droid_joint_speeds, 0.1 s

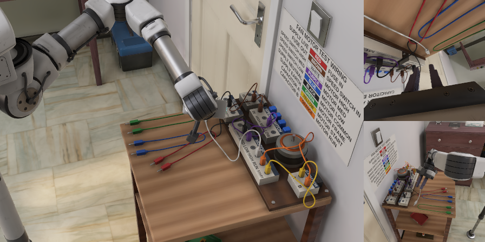R joints -18 108 107 116 110 103 -140, 709 -147 916, 51 51 -69, -70 71 0, 24. Torso joints 622. Base. Camera 80 -944 1802, 41 61 -68, 83 -56 -1

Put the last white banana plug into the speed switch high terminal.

[0.27, -0.02, 0.40, -0.27, -0.19, -0.07, -0.39, 0.78, 0.004, 0.000, 0.000, 0.00]
